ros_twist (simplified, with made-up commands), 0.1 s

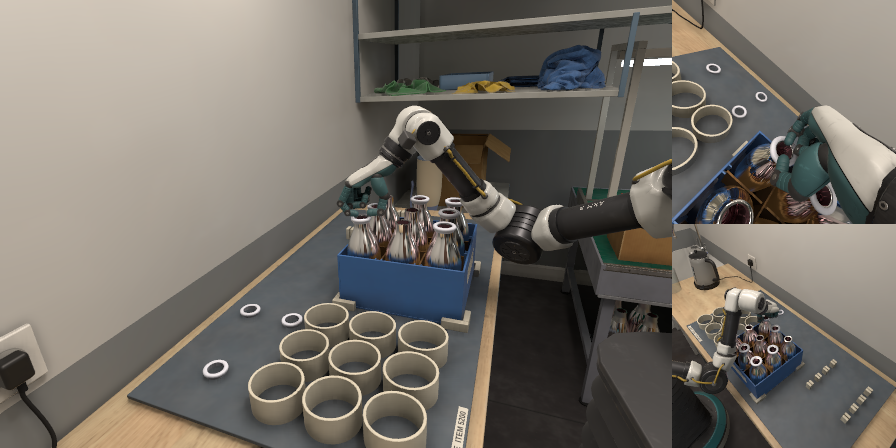R 527 -382 1105, 1 14 -99, 100 6 2, 6, tips 18 33 103, 18 64 106, 7 43 71, -10 41 64, -21 40 58. Base. Camera 408 422 1409, 20 -91 -36, -98 -20 -5

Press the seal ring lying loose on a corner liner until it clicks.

twist: {linear: {x: -0.005, y: 0.004, z: 0.004}, angular: {x: 0.00, y: 0.00, z: 0.00}}
gripper: {position: 0.003}
thumb: {thumb_x: 0.000, thumb_y: 0.000, thumb_z: 0.000}
index: {index_x: 0.000, index_y: 0.000, index_z: 0.000}
middle: {middle_x: 0.000, middle_y: 0.000, middle_z: -0.024}
ring: {ring_x: 0.000, ring_y: 0.000, ring_z: -0.012}
little: {little_x: 0.000, little_y: 0.000, little_z: 0.000}
cmd_vel: {linear: {x: 0.000, y: 0.000}, angular: {z: 0.00}}
